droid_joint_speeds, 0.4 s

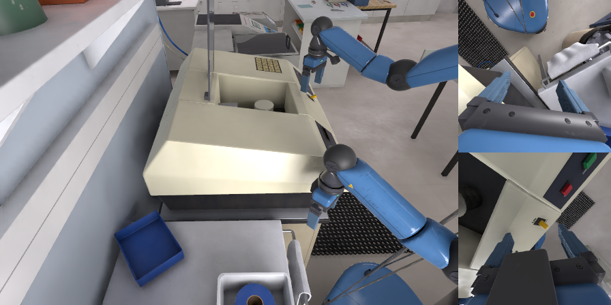R joints 0 48 64 0 -113 0, 682 -216 1144, 0 0 -100, 0 -100 0, 94. L joints 0 -12 126 0 -114 0, 346 216 1003, 0 0 -100, 0 100 0, 94. Torso joints 830. Camera 191 719 1672, 55 -50 -66, -70 -71 -4

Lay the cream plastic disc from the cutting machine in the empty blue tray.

[0.01, -0.07, 0.16, 0.00, 0.02, -0.01, 0.00, 0.03, 0.00, 0.07, 0.00, -0.01, -0.12, 0.00, 0.000]
